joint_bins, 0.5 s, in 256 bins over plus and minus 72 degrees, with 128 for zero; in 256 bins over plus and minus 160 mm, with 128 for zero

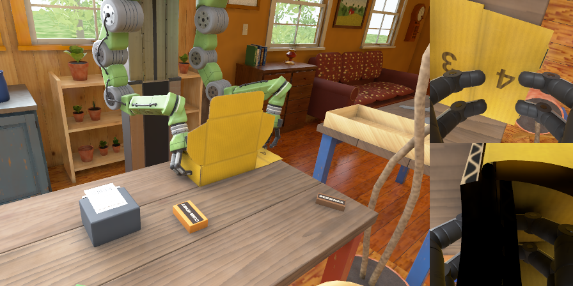R joints -16 -32 34 102 146 87 82, 457 -127 12, 52 0 -85, 1 100 1, 4, tips 20 -12 130, 18 8 130, -18 8 129, -18 -12 130. L joints 15 -13 39 84 69 -145 -32, 443 243 29, 4 -19 -98, -19 96 -19, 33, tips 18 24 130, 18 -24 130, -18 -24 131, -18 24 131. Torso joints 693. Base. Camera 1185 -612 538, -71 57 -41, 60 80 7

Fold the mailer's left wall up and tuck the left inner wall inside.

128 128 128 128 128 128 128 0 128 128 128 128 128 128 128 128 128 128 128 128 131 136 121 124 127 128 106 96 128 134 128 128 122 128 128 122 128 128 135 128 128 128 128 128
